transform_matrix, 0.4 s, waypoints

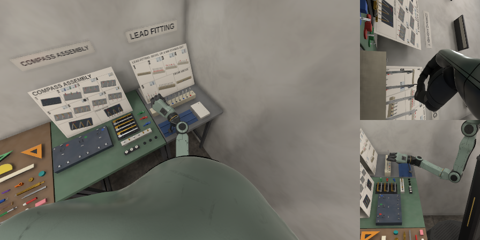R 626 288 920, 91 37 -19, -20 79 58, 0, tips 21 49 129, 25 62 130, 8 53 81, -14 50 72. Base. Head 14 56. Camera 99 18 1531, 54 14 -83, 25 -97 0
matrix: -0.365 -0.203 0.909 0.626 0.488 0.789 0.373 0.288 -0.793 0.580 -0.189 0.920; gripper: 0.000; thumb: 0.021 0.049 0.129; index: 0.025 0.062 0.130; middle: 0.008 0.053 0.081; ring: -0.014 0.050 0.072
base: 0.000 0.000 0.000
head: 0.250 0.980

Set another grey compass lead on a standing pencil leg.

matrix: -0.365 -0.204 0.909 0.627 0.488 0.789 0.373 0.288 -0.793 0.580 -0.188 0.919; thumb: 0.023 0.052 0.128; index: 0.026 0.059 0.129
